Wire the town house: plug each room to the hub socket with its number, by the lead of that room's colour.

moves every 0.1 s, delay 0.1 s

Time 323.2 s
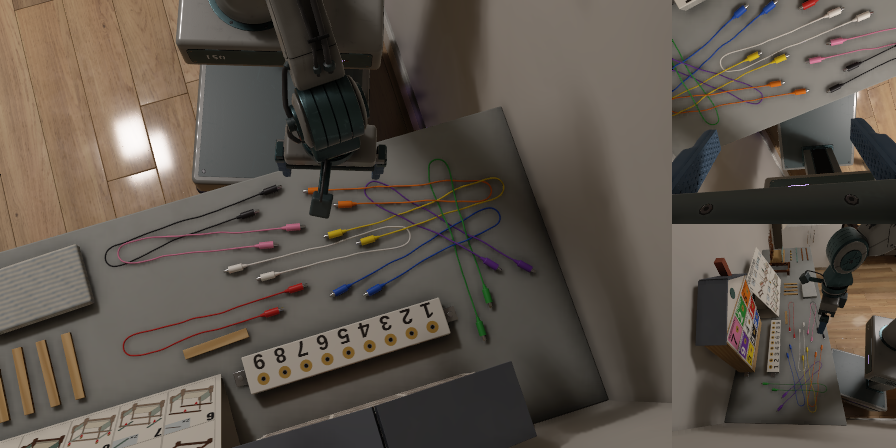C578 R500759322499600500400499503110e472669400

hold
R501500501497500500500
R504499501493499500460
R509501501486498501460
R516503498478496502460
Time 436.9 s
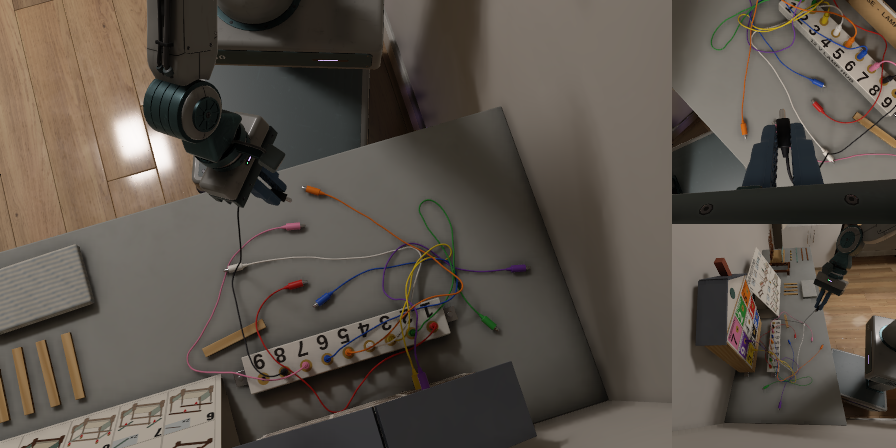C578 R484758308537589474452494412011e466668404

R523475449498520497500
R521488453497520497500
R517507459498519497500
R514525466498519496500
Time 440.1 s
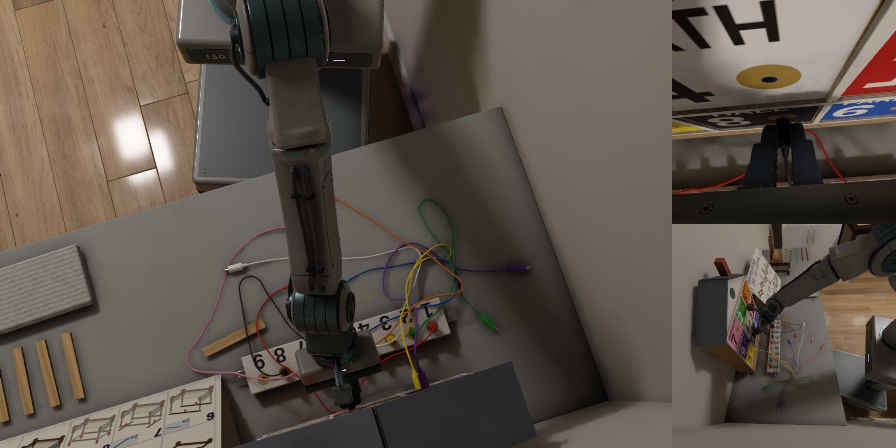C578 R506801244516584449404500472011e487702346

R502499493
R501499497
R500499501
R499499504
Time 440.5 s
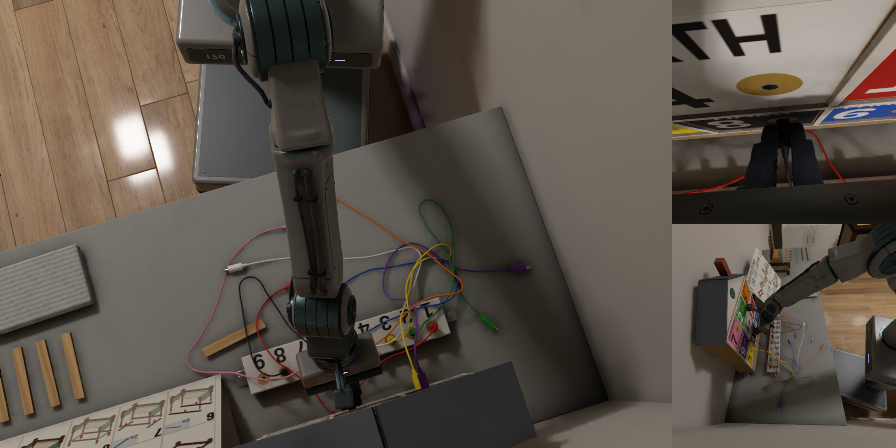C578 R506801244516584448404500472011e487701346

R498499504
hold
hold
R499499503500500500510
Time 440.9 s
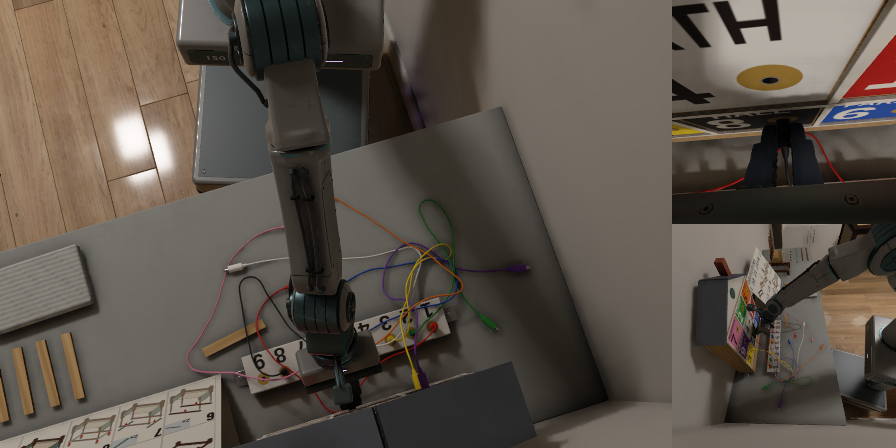C578 R506801244516583447404500471011e486700347

hold
R499499502
R500499500
hold
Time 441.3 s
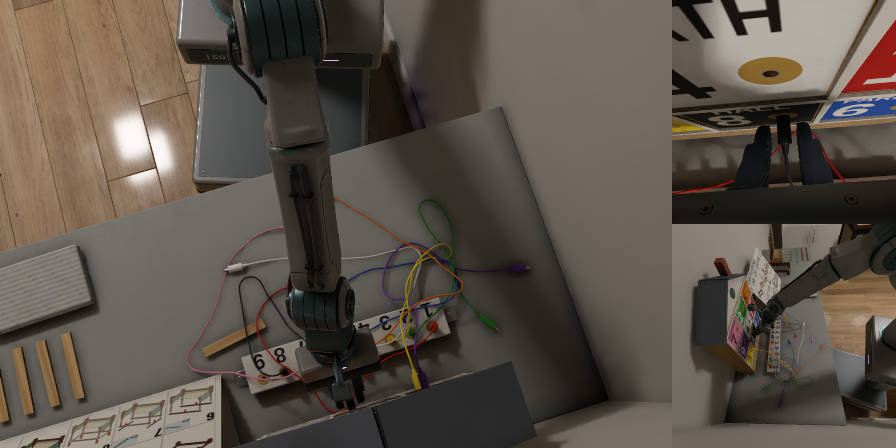C578 R506801245516583447404500472021e486700347

hold
hold
hold
R499497502
R498492505
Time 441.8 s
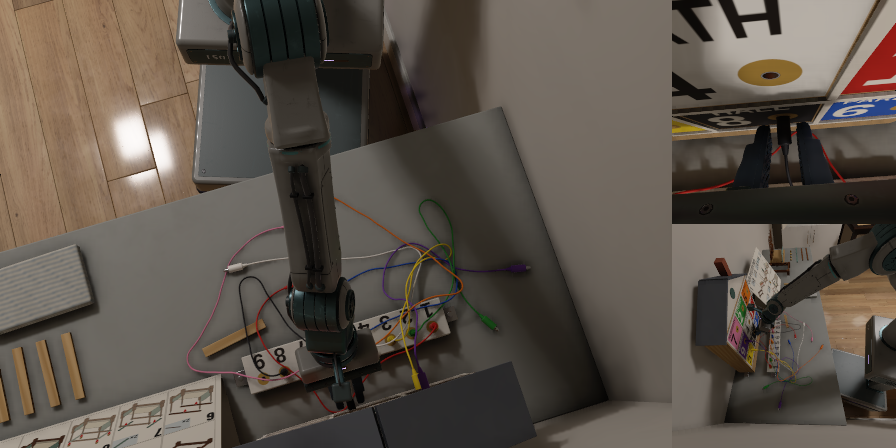C578 R506800245516583447404500472021e486700347

R496486510
R494481515500502498500
R489478522499506495500
R483478529497511492500
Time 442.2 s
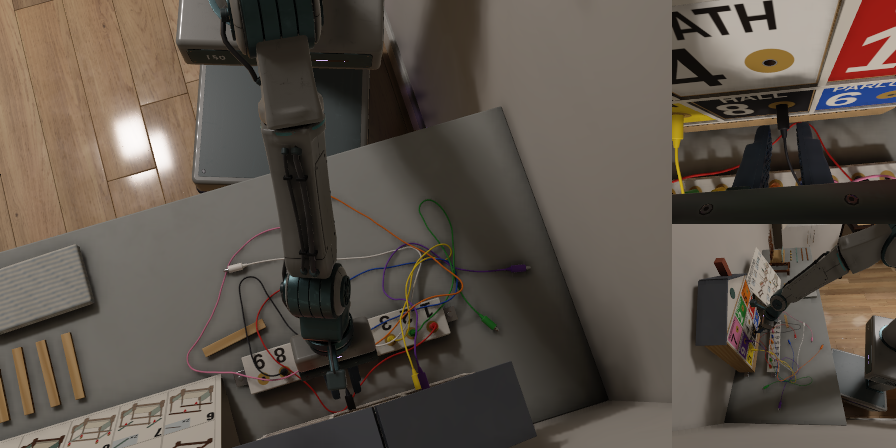C578 R504794251517582446403503475021e483693354

R475481536494518490500
R469487541491526488500
R464494543490533490500
R462500544491537492500e509483530
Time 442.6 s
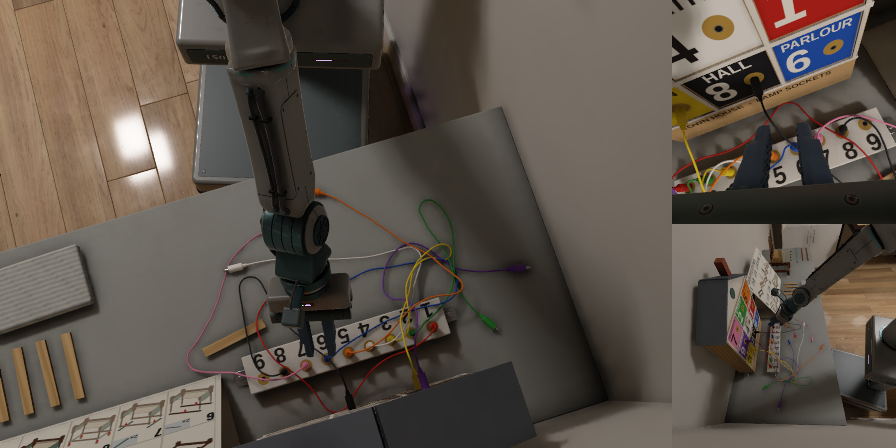C578 R492788267507573432402516508021e476681367

R464505542494538495500e522490524
R464510539498539497500e527496516
R468513534503537499500e526501509
R472514531506534499500
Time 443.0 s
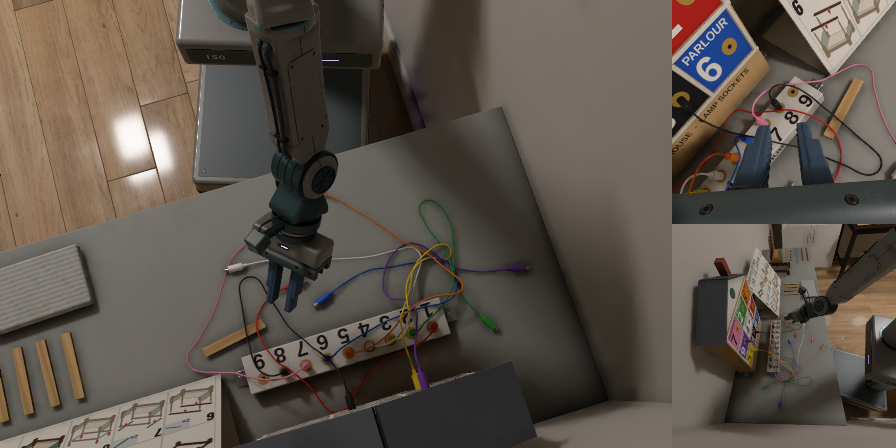C578 R478791284473570434420522556021e485678375

R475516530510532499500e504505493
R476518529513533499500e496507484
R479522527514532499500
R482526523513528499500
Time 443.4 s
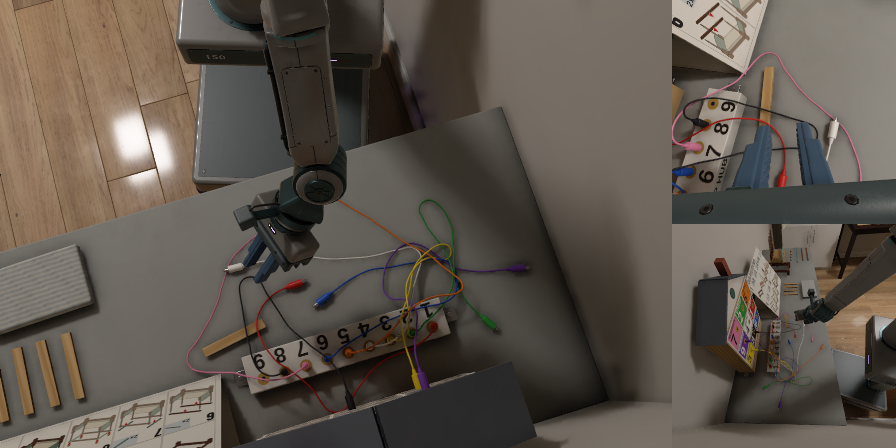C578 R467799298449580468458509591021e485681370

R486526517511522500500
R489524510508515500500
R493519504504508500500
R496513501501503500500
